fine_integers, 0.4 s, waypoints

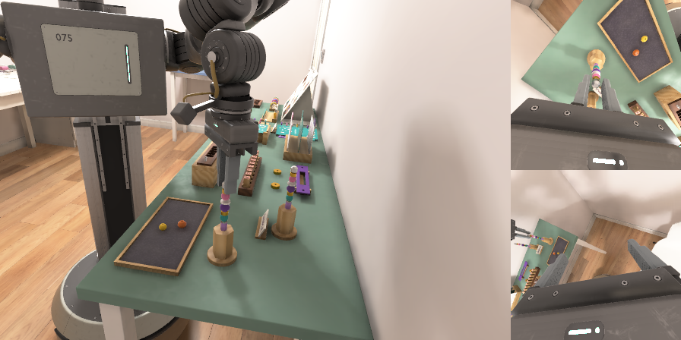R 415 -338 340, 63 29 -72, 14 -95 -27, 110. L 614 210 166, 0 0 -100, -100 -9 0, 22. Base. Camera 1043 57 407, -82 39 -42, 39 91 9
41499,-33808,33970,-26585,-479,-9841,11000,61362,21047,16612,-23216,21156,-96,2190,0,0,0

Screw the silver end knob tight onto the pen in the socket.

41500,-33821,33960,-26584,-478,-9842,11000,61407,21058,16656,-30441,7676,-68,2190,-10,0,4
